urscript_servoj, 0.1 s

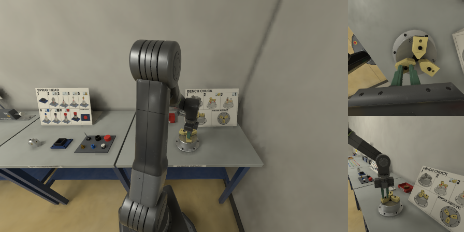R joints 41 32 96 0 52 95, 350 -335 973, 0 0 -100, 70 -71 0, 16. Torso joints 489. Base. Camera -90 -36 1543, 72 -32 -62, -40 -92 0
servoj([0.7087, 0.5591, 1.6818, 0.0009, 0.9013, 1.6557])
rq_move(218)
set_torso([0.489])
set_base([0.000, 0.000, 0.0000])

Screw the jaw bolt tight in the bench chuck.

servoj([0.7078, 0.5590, 1.6811, 0.0000, 0.9036, 1.1511])
